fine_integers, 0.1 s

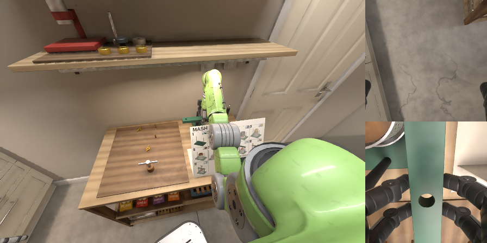R 542 -420 1044, -3 7 -100, -95 31 5, 27, tips 19 -21 146, 18 22 146, -18 22 145, -18 -21 145. L 422 538 957, 27 6 -96, -49 -85 -19, 126, tips 18 74 147, 18 -74 147, -18 -74 147, -18 74 147. Base. Head -28 44. Camera 108 -40 1564, 63 -34 -70, -47 -88 0
54182,-42045,104418,-18371,25255,1104,2716,1852,-2095,14559,1842,2221,14553,-1842,2209,14541,-1842,-2109,14539,42183,53837,95651,-28767,7940,-3668,12610,1842,7400,14657,1842,-7408,14653,-1842,-7408,14653,-1842,7408,14653,0,0,0,-4903,7690

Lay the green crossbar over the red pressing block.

55229,-47523,107551,-18512,25223,553,1219,1848,830,13116,1842,-1854,12316,-1842,-1860,12301,-1842,1896,12323,42125,53866,95670,-28778,7938,-3668,12610,1842,7400,14657,1842,-7408,14653,-1842,-7408,14653,-1842,7408,14653,5,8,1,-4879,7690
